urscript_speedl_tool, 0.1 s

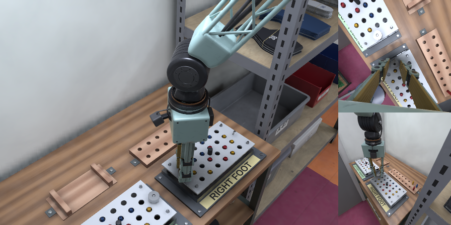R 50 754 599, 0 100 0, -11 0 99, 37. Base. Camera 1688, 1 68 74, 100 -1 0

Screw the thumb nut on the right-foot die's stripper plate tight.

speedl(in_tool([0.000, 0.000, 0.000, 0.00, 0.00, -0.61]), a=5)
rq_move(194)
set_base([0.000, 0.000, 0.00])
